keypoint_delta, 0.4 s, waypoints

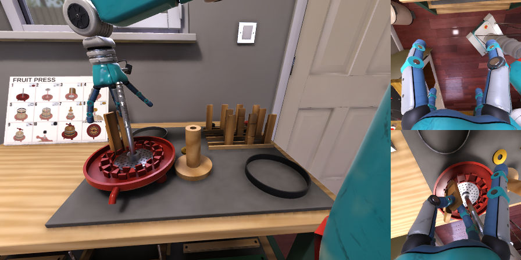R -210 124 403, 9 99 5, 55 -1 -84, 6, tips 0 -11 122, 84 0 118, 0 9 123, -75 0 121. L -441 -106 -68, 0 100 0, 70 0 72, 126, tips 0 73 123, 73 0 123, 0 -73 123, -73 0 123. Base. Head -46 24. Camera 298, 0 41 91, 100 0 0

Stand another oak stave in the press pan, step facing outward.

R500502501496500507507500491t500494499i501500500m500506499r500500500 L500500500 B500500500
